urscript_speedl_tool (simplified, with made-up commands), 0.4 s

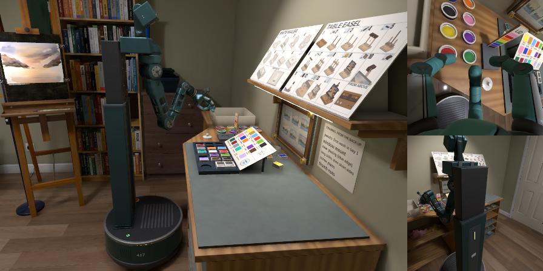R 60 400 1681, 71 63 -31, -29 -15 -95, 56, tips 0 -48 153, 33 19 153, 19 -11 116. Base. Camera 1361, 1 32 95, 100 -3 0

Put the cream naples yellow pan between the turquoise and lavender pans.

speedl(in_tool([0.197, 0.144, 0.119, -0.03, 0.07, -0.06]), a=5)
rq_move(158)
set_thumb([0.000, -0.001, -0.001])
set_index([0.000, 0.000, 0.000])
set_middle([0.000, 0.000, -0.011])
set_base([0.000, 0.000, 0.000])
